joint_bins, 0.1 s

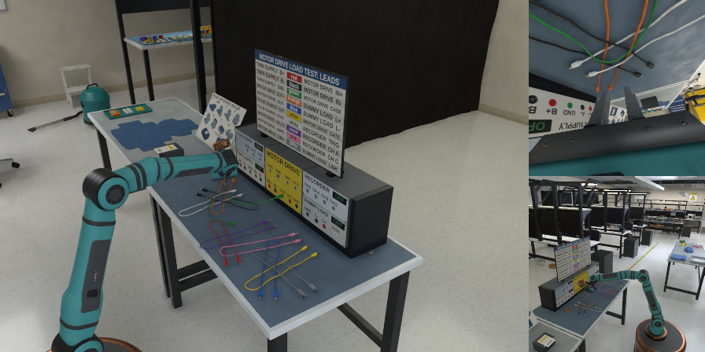R joints -8 17 87 42 59 -77, 874 248 111, 25 62 -74, -93 37 -1, 26. Camera -125 -1305 1070, 56 69 -46, 77 -64 -2

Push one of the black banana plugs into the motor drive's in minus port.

125 130 125 127 136 120 60
